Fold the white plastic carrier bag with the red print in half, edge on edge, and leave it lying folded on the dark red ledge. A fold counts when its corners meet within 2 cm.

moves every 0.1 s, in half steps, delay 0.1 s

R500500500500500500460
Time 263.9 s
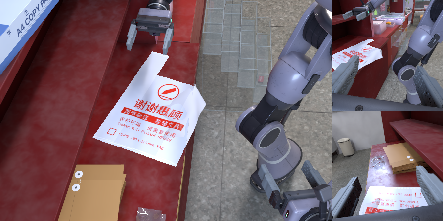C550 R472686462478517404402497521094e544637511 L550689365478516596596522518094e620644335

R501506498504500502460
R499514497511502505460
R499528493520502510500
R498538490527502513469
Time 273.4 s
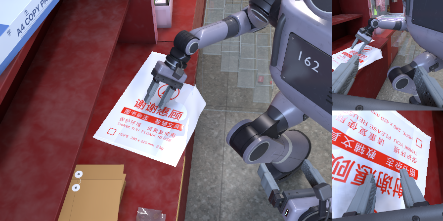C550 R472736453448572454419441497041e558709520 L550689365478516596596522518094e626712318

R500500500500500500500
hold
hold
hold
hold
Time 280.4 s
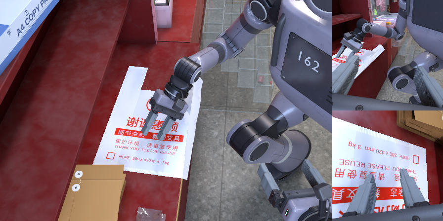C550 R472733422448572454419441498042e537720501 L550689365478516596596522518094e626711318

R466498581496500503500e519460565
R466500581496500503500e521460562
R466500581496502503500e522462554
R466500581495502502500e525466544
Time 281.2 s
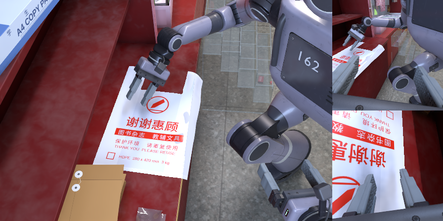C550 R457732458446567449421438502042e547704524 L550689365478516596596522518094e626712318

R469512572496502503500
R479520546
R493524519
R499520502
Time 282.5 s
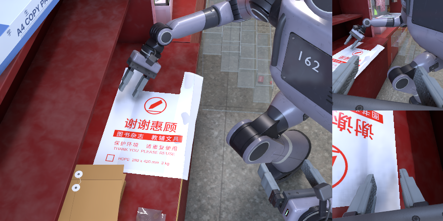C550 R450736466444565448423437504041e546703525 L550689365478516596596522518094e627711318

hold
hold
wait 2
Le504492491
Le513478475
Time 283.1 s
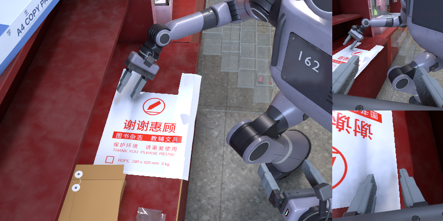C550 R450736465444565449423437503041e545703525 L550689365478516596596522518094e627711318

Le518466464
Le517462462
R501508498501500498513 L497502501499498502460e513466469
R504496497 L489512504494496504460e506480483
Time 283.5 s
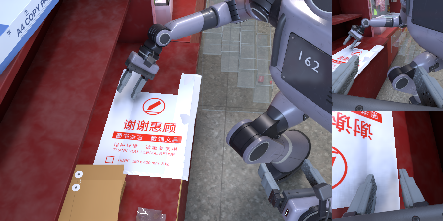C550 R450736465444565448423437504041e545703525 L550689365478516596596522518094e629706312

R511482501500500500500 L481524511487494509460
R528470507497500501500 L471538517478492513500
R546470516495500502500 L465546521471488517460
R558480522495500502500 L462548523470488521489
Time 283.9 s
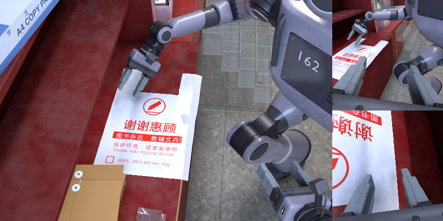C550 R452733465445565448422437504054e547702526 L546694367473523594594529519055e629704310

R564490525494498504500 L462548521470488521500
R565496526494498504500 L462550521470486521500
R564496525494500504500 L461550521470486519500
R564496525495500502500e581494489 L462548521470488519500
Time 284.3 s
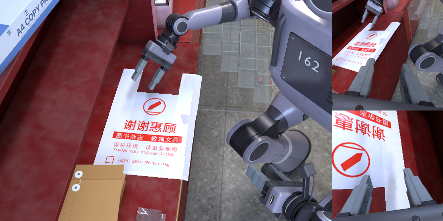C550 R465730470444562445424435506054e563701527 L538704372461538584586547520044e627705311

R563494527494500504500e585510469 L461546521469488518500
R563494527494498504500e585522451 L462546519469486518500
R564496523494498504500e580518446 L461548521470486521500
R564498521494498504500e575504453 L463548520470488521500
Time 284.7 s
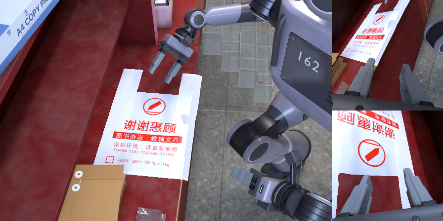C550 R480728477442558442426434509054e585703518 L529715377446549568576563514044e623709315

R565504517495498502500e572492458 L463546520470488519500
R567508513495496502500 L462546519470486519500
R567510509496496504500 L462546519470486519500
R568512507497496505500 L462546519469488518500
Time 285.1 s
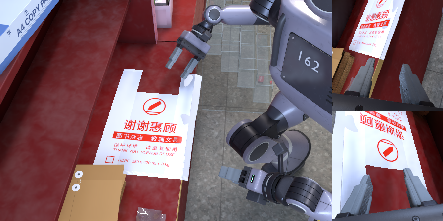C550 R492729480442554439427433510054e597701511 L522723381435553554566575507044e621713320

R568514507497496505500 L462544517470488519500
R566516506496496504500 L462542517473488518500
R558524504497498505500e546470467 L457542519477490515500e478522545
R538542499503502504500e530468488 L445542524e456506530
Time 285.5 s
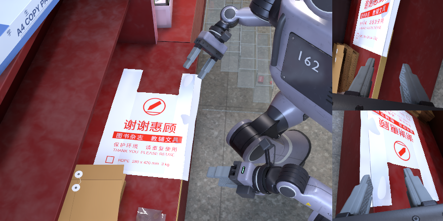C550 R508732481441550436430430510054e612695500 L513733385422552535554584495044e617720333

R517552497507506504500e516474504 L440542526e446498527
R506546496507506504500e504484511 L447534521e454498524
R504534497505504503500e501488512 L463524515e466494514
L481512506e480494504
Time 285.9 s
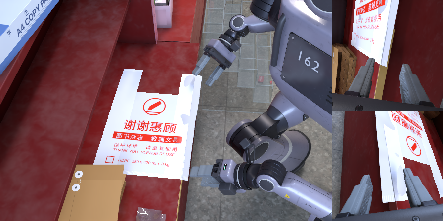C550 R512741481438551441432427509054e614691501 L502741390421552533553585493044e608720337

R500506500 Le494496499
hold
hold
Le498496495
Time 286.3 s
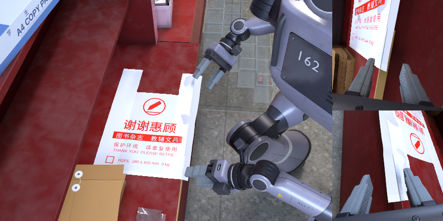C550 R512743481437551441432427509054e614691501 L500742391421552533553585493044e607719337

Le489486481
Le482476469
Le478470464
R497500501 L498500499499498502500e479474471
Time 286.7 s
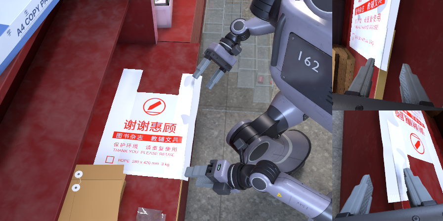C550 R512743480437551441432427509054e614691501 L500742391421552533553585493044e604715332

R487500503 L487502500495490506500e489500508
R476500504e484522501 L476504504492484512500e496520538
R467500504e478536496 L465502507494488508500e487516540
R464500505e475540492 L462500504e476502526
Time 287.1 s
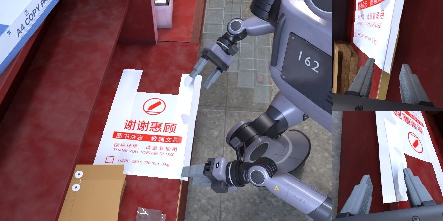C550 R508743481437551441432427509054e611695501 L496742392416548524548587493044e601716336

R474494503e483528494 L474494503e479494510
R487488503e492516489 L488490501e488494501
R497478501e502512483 L497484501e494494495
R499474502e503512481 L498478499
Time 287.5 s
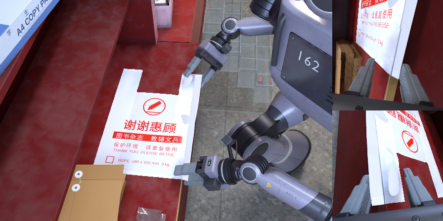C550 R504741482437551441432427509054e608699500 L492741392416548524548587493044e598715337

R500476500e504506488 L500480500
R498482499 L500484500
L500492500
R500496500
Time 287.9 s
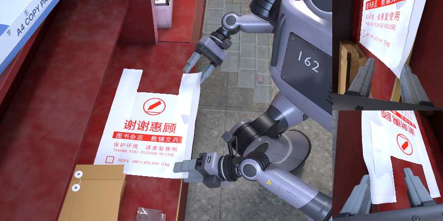C550 R504736482437551441432427509054e609700498 L492737392416549524548587493044e597714336

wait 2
R500500500500500500460 L500500500500500500460
R501498498500500500460 L500500500500500500460
R503498499500500500460 L500500500500500500460
R504498500
R504500500500500500460 L502500501500500500464
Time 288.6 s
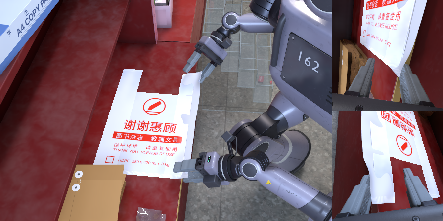C550 R504736482437551441432427509033e609699498 L492737392416549524548587493020e597714336

R503500499500500500482
R503500499
hold
hold
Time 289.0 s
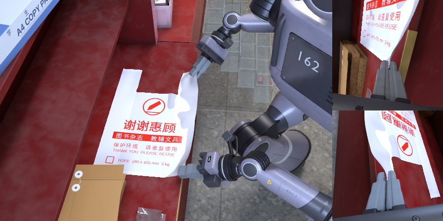C550 R505736482437551441432427509005e610699498 L493737392416548524548587493001e597714336

hold
hold
hold
hold
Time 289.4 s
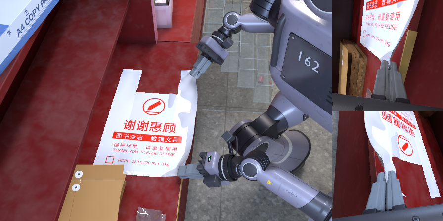C550 R505736482437551441432427509005e610699498 L493737392416548524548587493001e597714336

hold
hold
hold
hold
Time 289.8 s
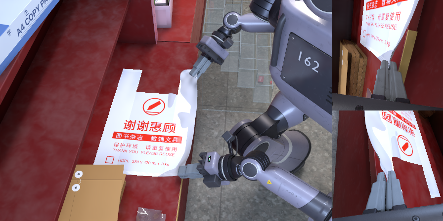C550 R505736482437551441432427509005e610699498 L493737392416549524548587493001e597714336

hold
hold
hold
hold
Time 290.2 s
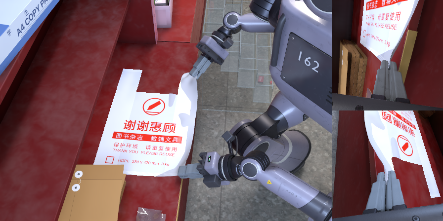C550 R505736482437551441432427509005e610699498 L493737392416549524548587493001e597714336

hold
hold
hold
hold
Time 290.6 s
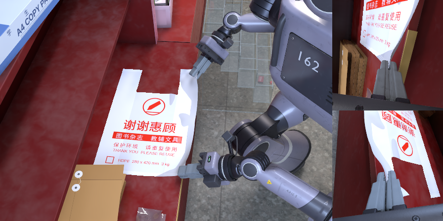C550 R505736482437551441432427509005e610699498 L493737392416548524548587493001e597714336

hold
hold
hold
hold
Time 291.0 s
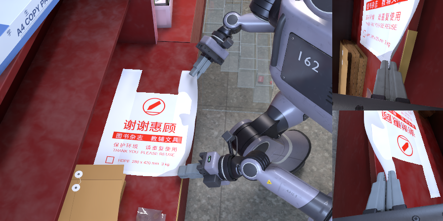C550 R505736482437551441432427509005e610699498 L493737392416548524548587493001e597714336

hold
hold
hold
hold
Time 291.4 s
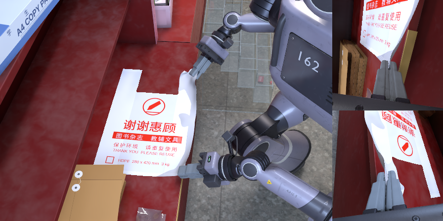C550 R505736482437551441432427509005e610699498 L493737392416548524548587493001e597714336

hold
hold
hold
hold
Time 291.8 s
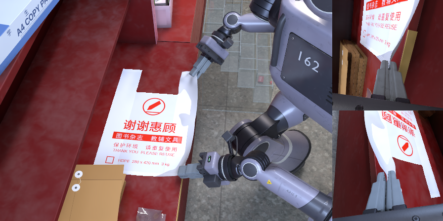C550 R505736482437551441432427509005e610699498 L493737392416548524548587493001e597714336

hold
hold
hold
hold
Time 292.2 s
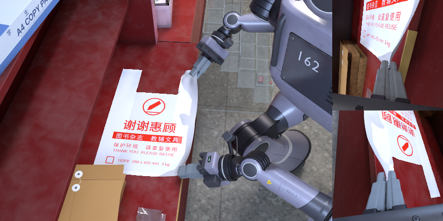C550 R505736482437551441432427509005e610699498 L493737392416548524548587493001e597714336

hold
hold
hold
hold
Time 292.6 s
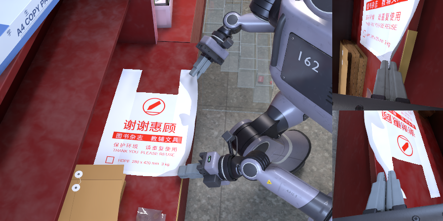C550 R505736482437551441432427509005e610699498 L493737392416548524548587493001e597714336

hold
hold
hold
hold
hold
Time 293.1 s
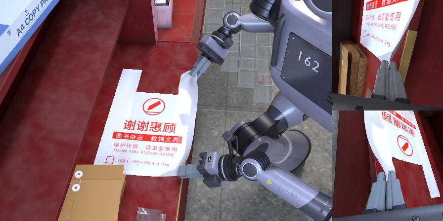C550 R505736482437551441432427509005e610699498 L493737392416548524548587493001e597714336

hold
hold
hold
hold
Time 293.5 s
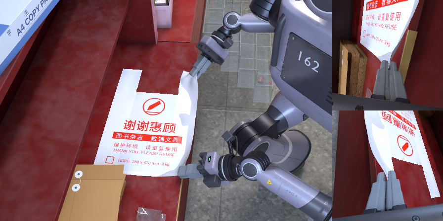C550 R505736482437551441432427509005e610699498 L493737392416548524548587493001e597714336

hold
hold
hold
hold
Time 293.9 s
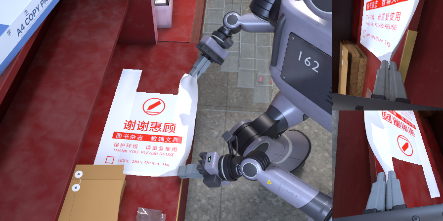C550 R505736482437551441432427509005e610699498 L493737392416548524548587493001e597714336

hold
hold
hold
hold
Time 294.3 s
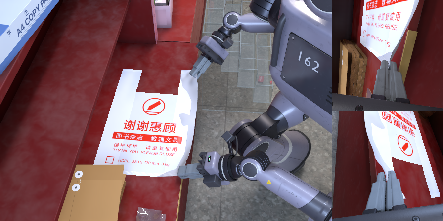C550 R505736482437551441432427509005e610699498 L493737392416548524548587493001e597714336

hold
hold
hold
hold
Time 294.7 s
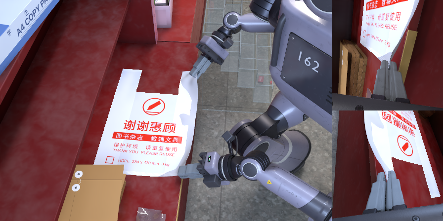C550 R505736482437551441432427509005e610699498 L493737392416548524548587493001e597714336

hold
hold
hold
hold
